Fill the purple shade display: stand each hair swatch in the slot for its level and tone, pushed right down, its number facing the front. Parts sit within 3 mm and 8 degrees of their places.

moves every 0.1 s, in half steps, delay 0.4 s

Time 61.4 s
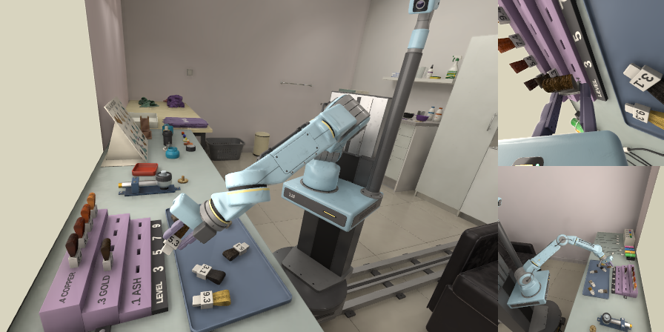C520 R469590361431573497571568518028e565520407

R423498516562422526500
R419502513558426527500
R427508509548438525500
R436510505540452521500
R457510501526470514500
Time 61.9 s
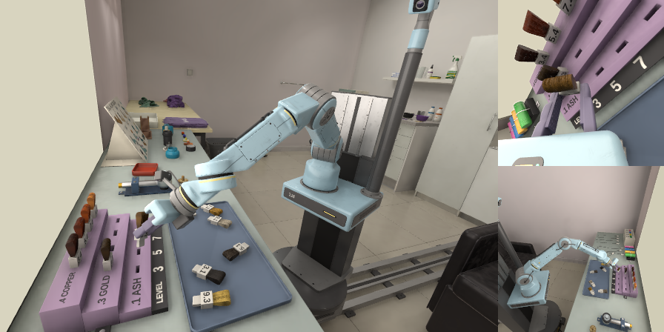C520 R449588366428567482513539591028e546515417

R471508500513484507500
R488504499505494503500
R496502499
hold
hold
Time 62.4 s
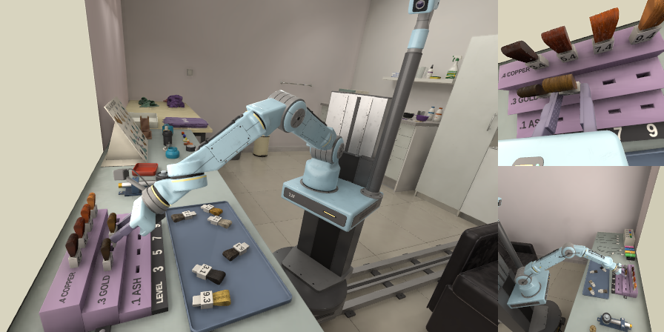C520 R433590368427563472466502594028e529521426

R500502500
R500504500
R500506500
R500508500
R500510500
R500512500
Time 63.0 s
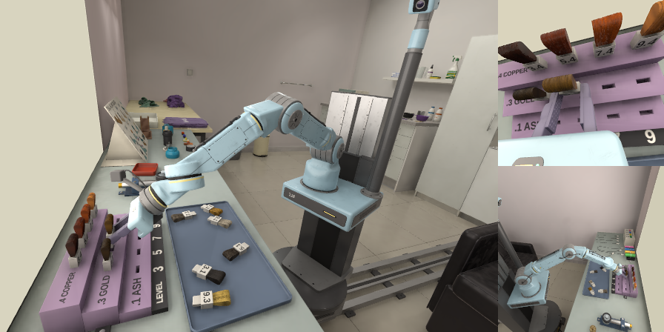C520 R432591368427563472465500594028e528522426

R500512500
R500512500
R500512500500498500500
R500512500
R500512500
